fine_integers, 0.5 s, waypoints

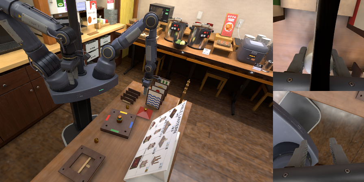R 242 -120 312, 0 1 -100, 76 -66 0, 42. L 261 420 39, 0 0 -100, 47 -88 0, 45. Base. Camera 928 -292 772, -59 53 -61, 60 79 11
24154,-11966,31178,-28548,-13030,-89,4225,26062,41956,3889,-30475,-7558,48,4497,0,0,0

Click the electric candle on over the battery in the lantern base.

24096,-12008,31192,-28546,-13030,-106,4225,27948,36741,11143,-30333,-8084,32,3535,5,-6,-2
